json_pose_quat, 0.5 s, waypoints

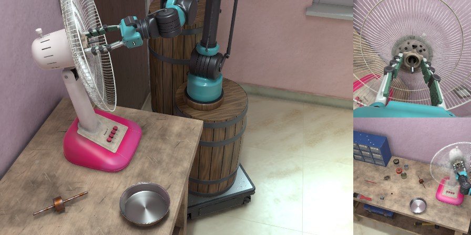R 478 -569 1299, -19 -96 -20, -91 10 41, 49. Camera 1589 -673 1937, -71 25 -66, 33 94 1
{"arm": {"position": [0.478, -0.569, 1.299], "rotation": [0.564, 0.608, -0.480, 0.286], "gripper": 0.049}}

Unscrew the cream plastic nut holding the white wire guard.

{"arm": {"position": [0.478, -0.569, 1.300], "rotation": [0.620, 0.707, -0.313, 0.136], "gripper": 0.040}}
